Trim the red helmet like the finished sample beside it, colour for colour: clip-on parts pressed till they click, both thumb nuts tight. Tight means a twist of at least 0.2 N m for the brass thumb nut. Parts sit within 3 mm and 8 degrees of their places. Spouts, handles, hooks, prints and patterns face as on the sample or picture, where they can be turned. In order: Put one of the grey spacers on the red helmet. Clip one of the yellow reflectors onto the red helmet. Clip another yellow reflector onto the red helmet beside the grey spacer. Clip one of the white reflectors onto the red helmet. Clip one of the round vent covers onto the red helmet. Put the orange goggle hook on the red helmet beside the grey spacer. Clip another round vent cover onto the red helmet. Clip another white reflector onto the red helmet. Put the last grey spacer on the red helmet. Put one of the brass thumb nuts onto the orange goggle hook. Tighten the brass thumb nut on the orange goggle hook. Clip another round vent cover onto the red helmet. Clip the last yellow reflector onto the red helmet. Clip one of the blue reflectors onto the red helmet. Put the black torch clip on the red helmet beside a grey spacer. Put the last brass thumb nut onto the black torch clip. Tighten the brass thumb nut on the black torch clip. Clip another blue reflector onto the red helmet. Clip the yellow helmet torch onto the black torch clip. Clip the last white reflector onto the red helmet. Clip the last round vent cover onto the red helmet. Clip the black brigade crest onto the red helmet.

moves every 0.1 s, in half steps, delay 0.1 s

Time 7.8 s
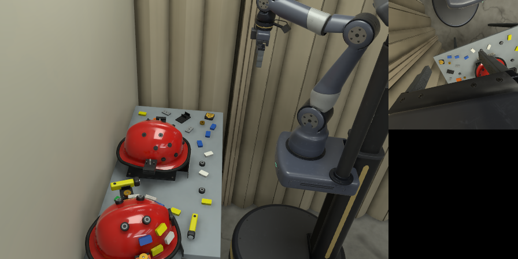C538 R574678592501600500485500401110e642624543

hold
B504503501
B513510504
B526519508
B536526512
B543531514
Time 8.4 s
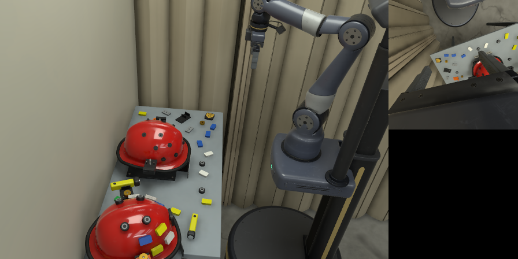C538 R566678587500600500487500401110e636624540

B545532514
B542530513
B534525511
B523518508
B511508504
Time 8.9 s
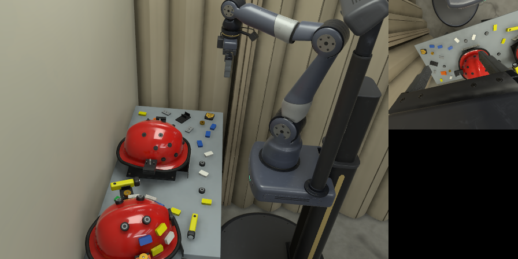C538 R539678569501600500492500400110e610624525

hold
hold
hold
hold
hold
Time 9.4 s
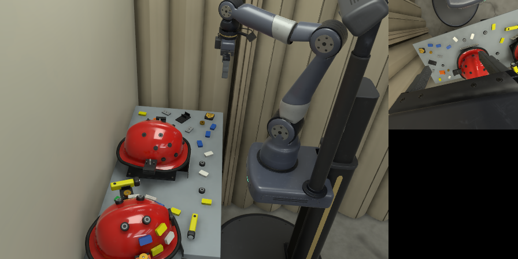C538 R539678569501600500492500400110e610624525

R500508500e500508500
R500522500e500524500
R500534502e500536500
R500536502e500538500
R500528500e500530500
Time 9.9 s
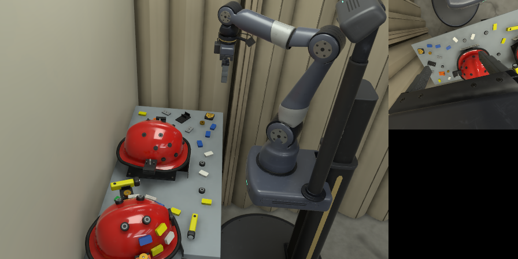C538 R539684569501600500492500400110e610630525

R500512500
hold
hold
hold
R499502504500500500460
R493512513500502500460
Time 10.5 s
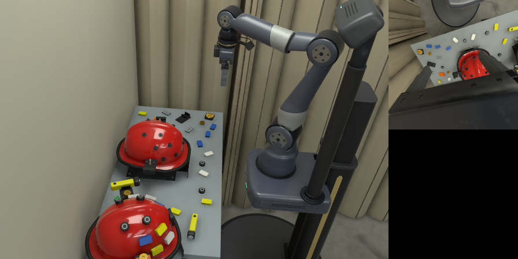C538 R539686569501600500492500400110e610632525

R484526525500504500460
R478550536500508500460
R472572543500512500468
R471586547500512500500
R471588549500512500500
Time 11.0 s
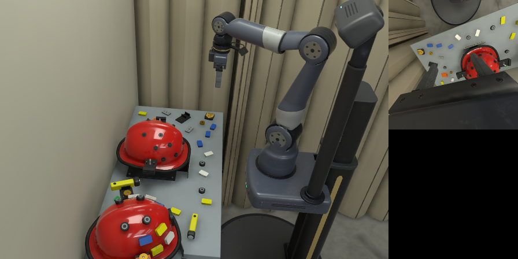C538 R534696576501600500486500401072e603631529

R471588547500514500500
R469592546502516500500
R469592546502516502500
R471592545500514502500
R471590545500514500500
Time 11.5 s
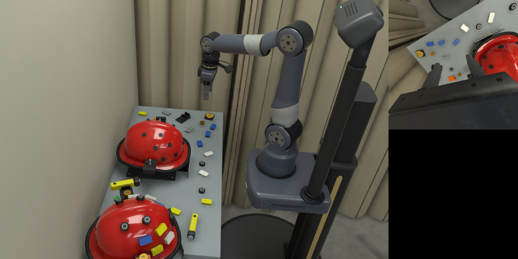C538 R525723590501600499472500404058e583632543

R471592545502516500500
R471592545502516502500
R474592543502514502500
R474590543502514500500
R472592541500514500500
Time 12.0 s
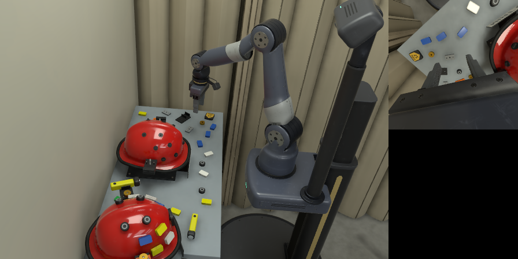C538 R518746601500600500460500408058e569637556

R472590541500512500500
R478582536502510502500
R483570529502508502500
R490552518502506500500
R494526509
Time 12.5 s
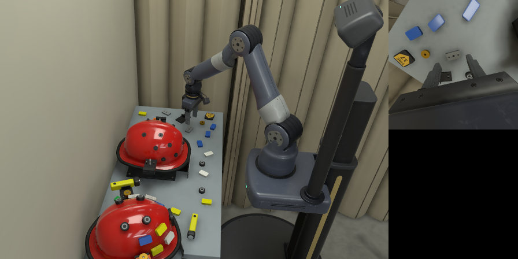C538 R511771612500600500450500413058e553651573

hold
R500498500500500502500
R502498498
hold
hold
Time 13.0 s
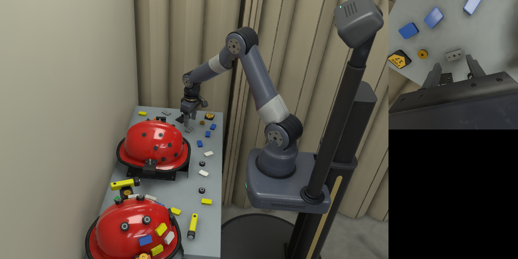C538 R510773612500600500450500414058e552652573

hold
hold
R502498500
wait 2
R500498498
hold
R500508498
R500526498
R498536498
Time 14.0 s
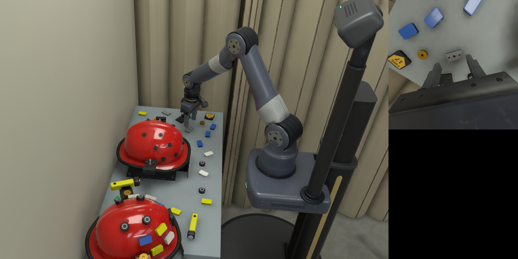C538 R510775612500600500450500414058e551653574

R498538498
R498530498
R500522498
R500514498500502500460
R502508498500502500460
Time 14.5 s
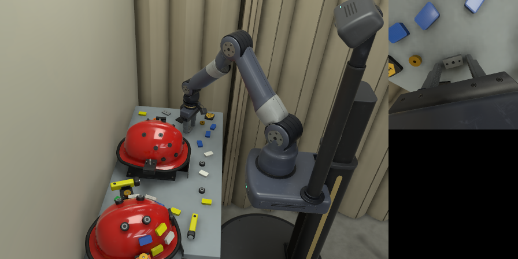C538 R510782612500600500450500414058e548656576

R502504500500500500460
R502500500500500500460
R500500500500500500490
R500500500500500500490
R500500498500500500490
hold
hold
R502500500
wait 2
R499476496500502500500
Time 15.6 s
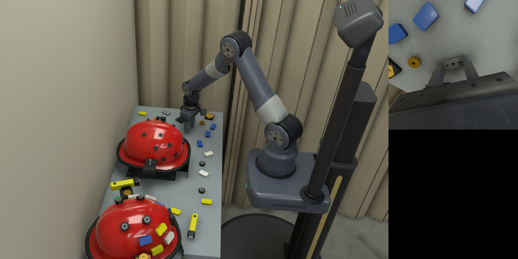C538 R510783612500600500449500414041e548657577

R496452489500506500500
R491428475500512500500
R486416462500516500500
R482410451500520500500
R479412446500524500500
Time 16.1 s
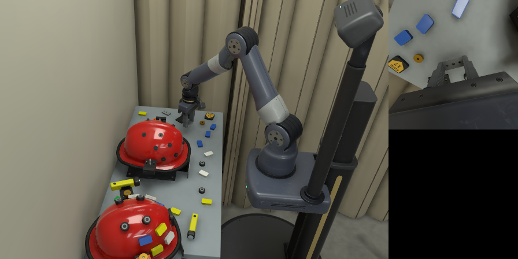C538 R508769607500600500442500418041e553649569

R476412441498526500500
R475416439498526500500
R473420437500526500500
R472422432500526500500
R471428428498526502500
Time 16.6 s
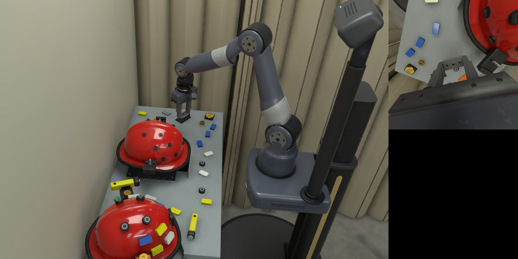C538 R501746591500600501425501434041e561640554

R470432425498528502500
R469438421498528500500
R466444414498528500500
R465454412498528500500
R463462410500530500500
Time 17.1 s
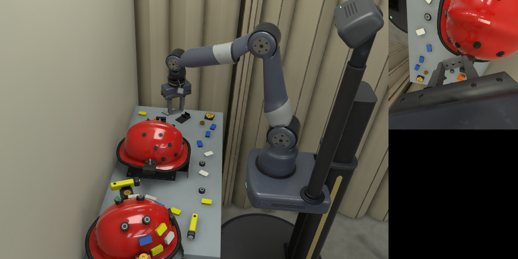C538 R493728570500600500410500456041e566636544

R462474405500530500500
R462486403498528502500
R460502403498526502500
R460516405498526500500
R463534410498526500500
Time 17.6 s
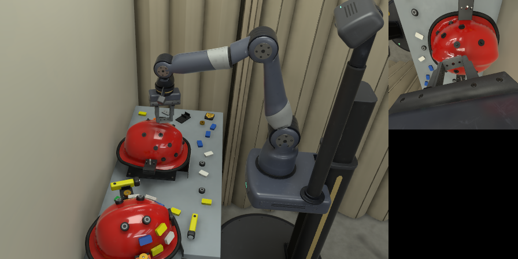C538 R482723544500600500402500481041e562637536

R466546416500524502500
R472558426500522502500
R475564437498520500500
R483560457498518500500
R491550477500512502500
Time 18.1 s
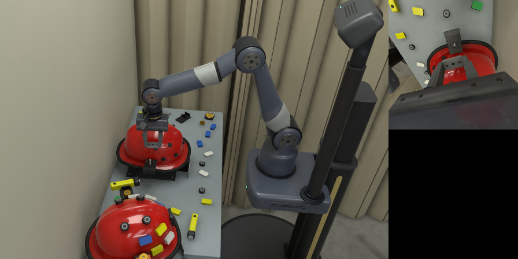C538 R473736522501600500400501503041e550643529

R500526492500506502500
R502508498
hold
hold
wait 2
R501496504
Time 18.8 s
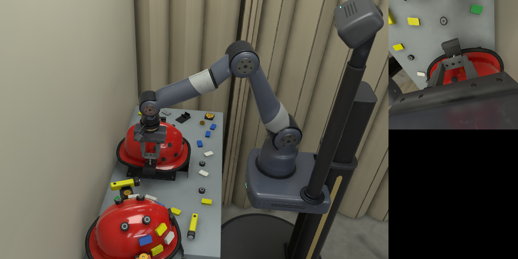C538 R472743519500600500400500509041e546645527

hold
R502498502
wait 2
R500504500498500502500
R498510502
R500514502
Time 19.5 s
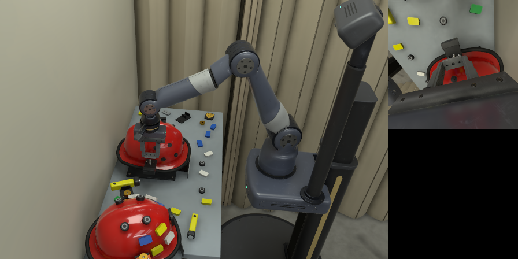C538 R471743519500600499400500509041e546645528

R502512502
R502514500
R502514500
hold
hold
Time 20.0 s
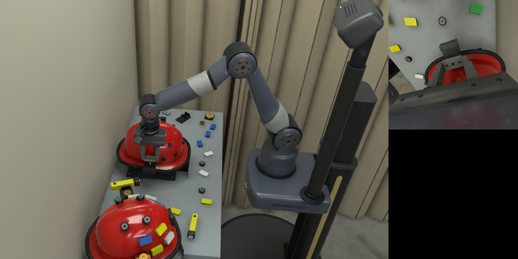C538 R471747519499600499400500509041e544646527

hold
R502508502
R502516502
R502520500
R502516500
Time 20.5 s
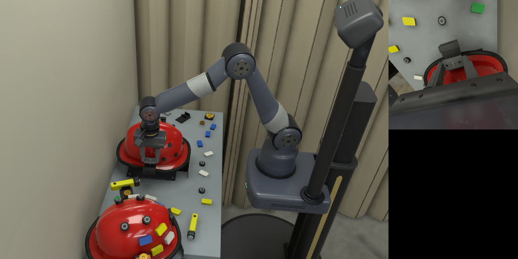C538 R471750519499600499400500509041e543647527

R504514501
R502512502
hold
R502500500498500500500
hold
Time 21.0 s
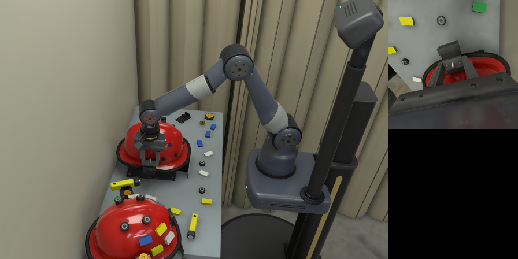C538 R471753519500600499400500509041e542648527

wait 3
R502500500
hold
hold
R504500501500500500510
R504498501500500500508
hold
hold
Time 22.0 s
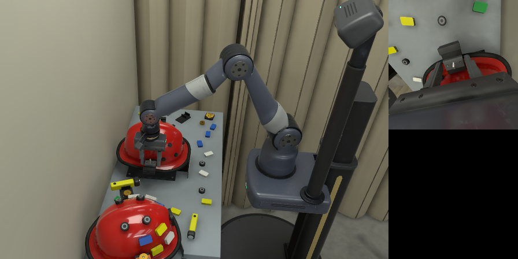C538 R472753519500600498400500509051e542648527

hold
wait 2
R504476501
R511456498
R538454488
R567466476500502500505
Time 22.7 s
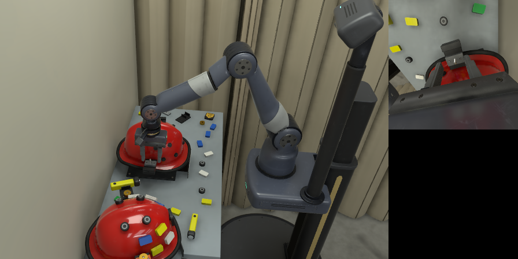C538 R473747519500600498400500509049e545646528

R585488470
R593508468500504500500
R593522468
R591530469500504498500
R589536469
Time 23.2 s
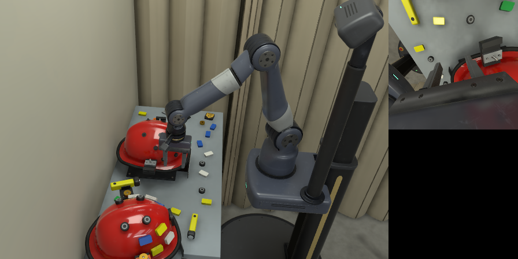C538 R496748510499600499401499511054e561638526

R585542470500502498500
R582548471500504500500
R580552473500504500500
R573556476
R562560479500502498500
